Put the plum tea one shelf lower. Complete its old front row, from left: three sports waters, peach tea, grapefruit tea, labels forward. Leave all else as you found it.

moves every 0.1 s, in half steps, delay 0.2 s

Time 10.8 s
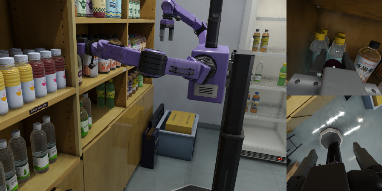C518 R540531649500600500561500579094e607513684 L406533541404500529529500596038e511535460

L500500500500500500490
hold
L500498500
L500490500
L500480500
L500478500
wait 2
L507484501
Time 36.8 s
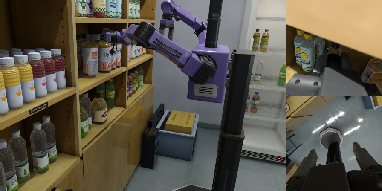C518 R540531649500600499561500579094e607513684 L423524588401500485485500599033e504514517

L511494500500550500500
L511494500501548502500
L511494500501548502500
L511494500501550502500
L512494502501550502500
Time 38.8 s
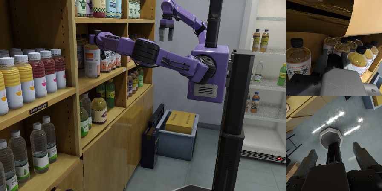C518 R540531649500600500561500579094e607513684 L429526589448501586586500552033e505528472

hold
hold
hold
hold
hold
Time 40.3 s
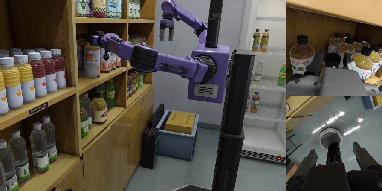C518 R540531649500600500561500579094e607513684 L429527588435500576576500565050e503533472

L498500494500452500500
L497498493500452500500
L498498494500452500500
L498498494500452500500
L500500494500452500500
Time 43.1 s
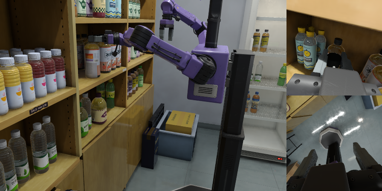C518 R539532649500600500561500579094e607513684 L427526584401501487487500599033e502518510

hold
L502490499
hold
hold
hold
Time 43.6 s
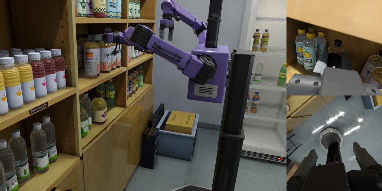C518 R540531649500600500561500579094e607513684 L427524584401501487487500599033e502517510

L506494504499506503500
L506494509499514503500
L505494513501524502500
L506494515501532502500e487526447
L509494516501540502500
L509494518501544502500
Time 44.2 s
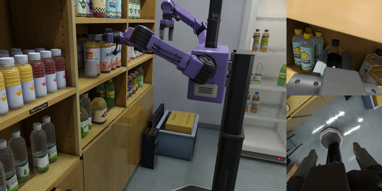C518 R540531649500600499561500579094e607513684 L427524586400500493493500600033e501518508

L509494518501548502500
L509494518501548502500
L512494519501548502500
L512494519499548503500
L512494519500548500500e502536445
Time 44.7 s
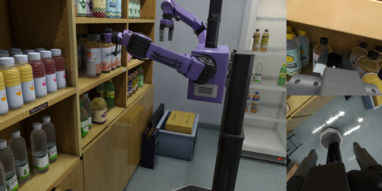C518 R540531649500600499561500579094e607513684 L428524589403500524524500597033e499525494

L511494517500548500500e503536449
L511494517501548502500
L511492517501548502500
L511494517501548502500
L511494517501548502500
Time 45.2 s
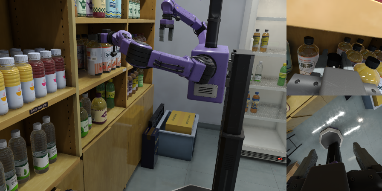C518 R540531649500600499561500579094e607513684 L430525594417501555555500583033e499532483

L513494516501548502500
L513494516501548502500
L516492517501548502500
L514492518503548501500
L513490516503546501500
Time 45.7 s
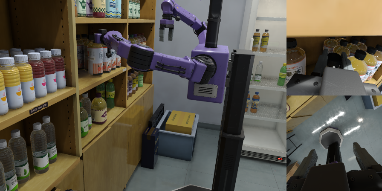C518 R540531649500600500561500579094e607513684 L432525598440501580580501560033e501532478

L510488515502546499500e510436541
L510490515500544500500e504454548
L512490514500542500500e497474551
L512494513501534502500e491494542
L511494511501526502500e492502533
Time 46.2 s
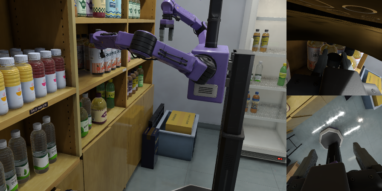C518 R540531649500600500561500579094e607513684 L434525602471500596596500529033e503521484

L507500506e493504520
L505504502
L504506500502502499500
L504508499502500499521
L504506499
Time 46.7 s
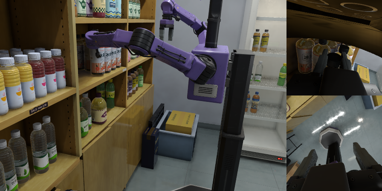C518 R539531649500600500561500579094e607513684 L435525604488501599599500512033e502520491

hold
hold
hold
hold
hold
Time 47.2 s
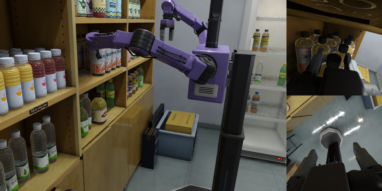C518 R540531649500600500561500579094e607513684 L435526604488500599599500512054e501521490

hold
hold
hold
L502500484
L502500467500498500500
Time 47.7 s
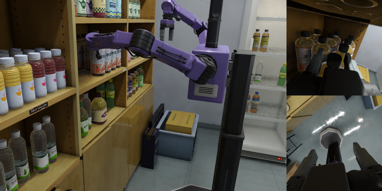C518 R540531649500600500561500579094e607513684 L435527604488500599599500512054e501521490

L495498450500488500500
L487498445500476500500
L478498446500466500500
L471500449500460500500
L466498453500456500500
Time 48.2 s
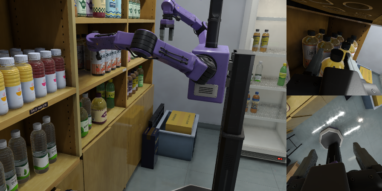C518 R540531649500600500561500579094e607513684 L434527596480500598598500520054e503521484

L465500456500456500500
L463500457500454500500
L463502457498454501500
L461502455497454499500
L459500452499454498500
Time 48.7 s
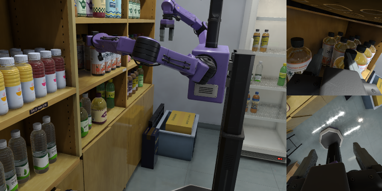C518 R540531649500600500561500579094e607513684 L427527587450499587587500550054e505526473

L457498452500454500500
L458498454500454500500e491544504
L459498456501452502500e488532513
L460498458502454499500e488522518
L460498458503454501500e487508522
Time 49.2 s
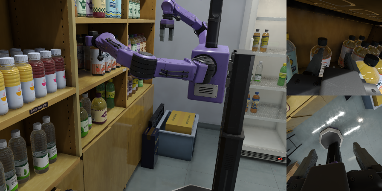C518 R540531649500600500561500579094e607513684 L419527577425501566566501575054e503539470

L460498458502454499500e487500527
L460500458500452500500e487492531
L463500461500454500500
L463500461500454500500
L466500464500458500500
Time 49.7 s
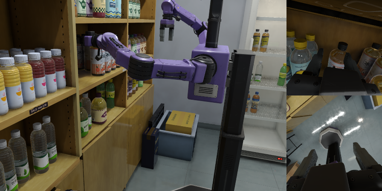C518 R540531649500600500561500579094e607513684 L410527568408500538538500592054e501542474

L473498470500466500500
L480498478501474502500
hold
hold
hold
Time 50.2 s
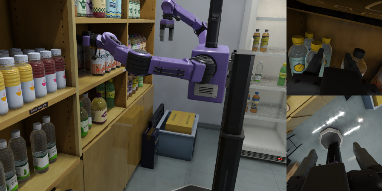C518 R540531649500600500561500579094e607513684 L404527562401500514514500599054e499539481

hold
L495500493499494498500
L488500487499486498500
L480500478497474499500
L474502472498466501500
L471500464500460500500
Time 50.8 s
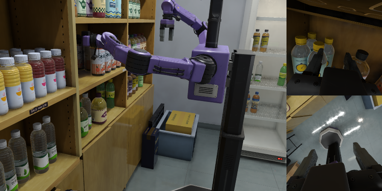C518 R540531649500600500561500579094e607513684 L403527561401500510510500599054e498538483

L467500461500456500500e488490563
L460498460500458500500
L455500462500464500500
L451500468500476500500
L452500476
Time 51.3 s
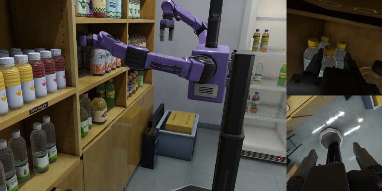C518 R540531649500600500561500579094e607513684 L397527554401500485485500599054e496535494

L466500486
hold
L495500498
L500500500500500500460
L500500500500500500460
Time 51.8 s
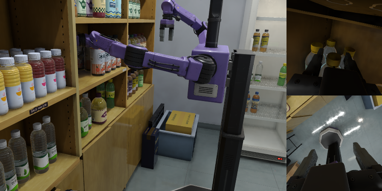C518 R540531649500600500561500579094e607513684 L388527549404501471471500596054e495536501

L500500500500500500463
L500500500
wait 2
L500498500
L500490500
L500480500
L500478500
hold
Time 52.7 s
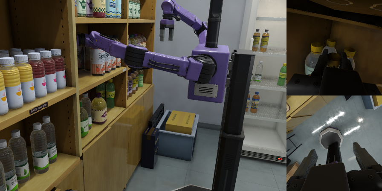C518 R540531649500600500561500579094e607513684 L388527549404501471471500596032e495536502

hold
L504490500499500503500
hold
hold
hold
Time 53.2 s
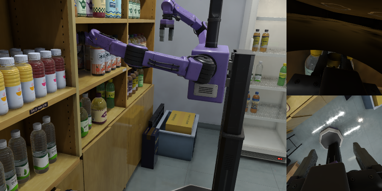C518 R540531649500600500561500579094e607513684 L388524549404501471471500596032e496535502

hold
hold
L518496497501502502500
L534496493501506502500
L556494478500512500500e509500419
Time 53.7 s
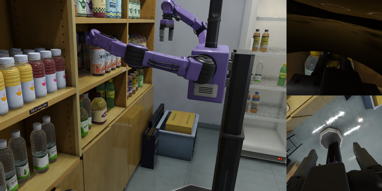C518 R540531649500600500561500579094e607513684 L388524549404500471471501596032e496535502

L571494461500516500500
L580494436500518500500
L581494418501520502500
L573496408501520502500
L563498410501520502500
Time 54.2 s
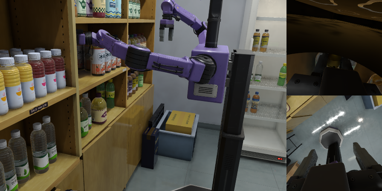C518 R540531649500600499561500579094e607513684 L400524542402501481481500598032e498535485

L549498424498516501500
L536498445498510501500
L522500468e527518459
L510506487501502502500
L503510497
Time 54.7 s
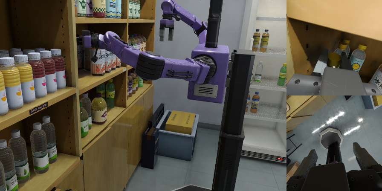C518 R540531649500600500561500579094e607513684 L411525526400500493493501600032e509538461

L502512499500500500510
hold
L504502499500500500500
hold
hold
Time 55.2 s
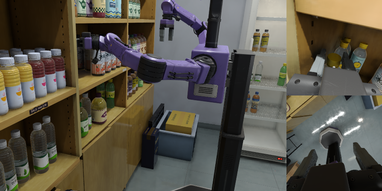C518 R540531649500600500561500579094e607513684 L411526525400500493493500600042e511540459

hold
hold
hold
hold
hold
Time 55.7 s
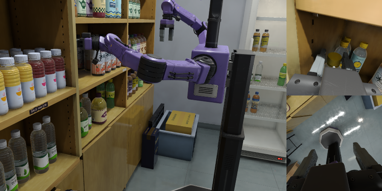C518 R540531649500600500561500579094e607513684 L411527525400500493493500600042e511540459

L512500502
L525500503
L539500510500498500500
L542498520500494500500
L534500536500488500500
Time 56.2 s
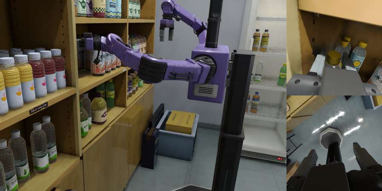C518 R540531649500600500561500579094e607513684 L414527525400500493493500600042e511540458

L522500549500482500500
L501500558500478500500
L483500559500478500500
L463500547500478500500e457482586
L449498535500480500500e462494582
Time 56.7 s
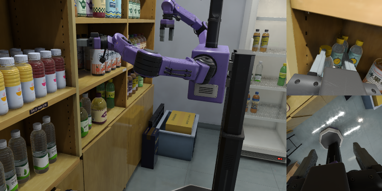C518 R540531649500600500561500579094e607513684 L419527532401500484484500599042e507536465

L434500518500482500500
L425500506500484500500
L430502498500486500500
L445500496500490500500
L466500496500494500500
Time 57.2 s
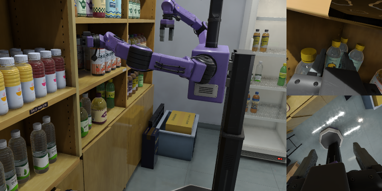C518 R540531649500600500561500579094e607513684 L406527539405500469469500595042e499534482

hold
L495500498
hold
hold
hold
L486500497500496500500
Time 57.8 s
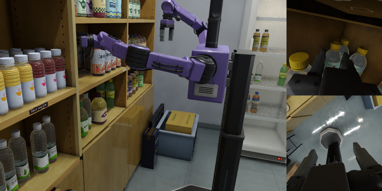C518 R540531649500600500561500579094e607513684 L400527539406500465465500594042e498534488

L467500494500492500500
L444500488500488500500
L425500485500486500500
L423500479500488500500
L430500476500492500500
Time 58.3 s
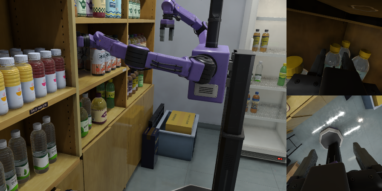C518 R540531649500600500561500579094e607513684 L396527538407500462462500593042e497535492

L445500477
L457500478
L473500485
hold
hold
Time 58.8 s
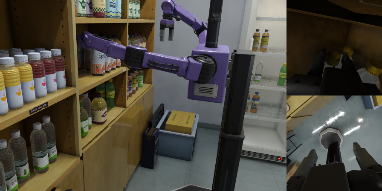C518 R540531649500600500561500579094e607513684 L381527533410501456456500590042e495537504

L500498500498500501460
L501498497500500500460
L502498499500500500465
hold
L500498500
